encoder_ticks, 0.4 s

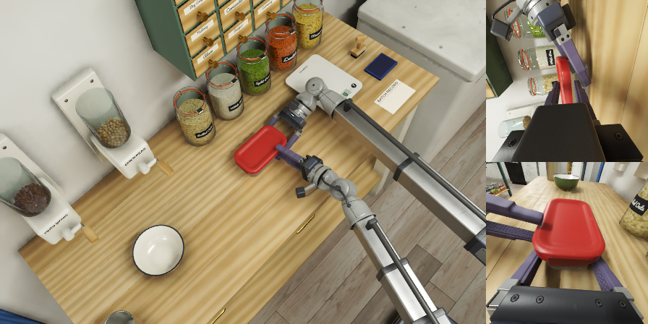R joints 7 234 237 65 -95 88, 922 -66 18, 3 91 -42, 100 -3 0, 77. L joints -22 115 115 -57 -26 -30, 867 -63 62, 97 0 -24, -24 0 -97, 28. Torso joints 529. Camera 396 427 1262, 39 -28 -88, -71 -70 -9
2132,234,237,2790,968,3044,77,1800,115,115,1397,1755,1701,28,529

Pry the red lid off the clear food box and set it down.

2132,234,237,2790,968,3044,69,1800,115,115,1398,1755,1700,16,529
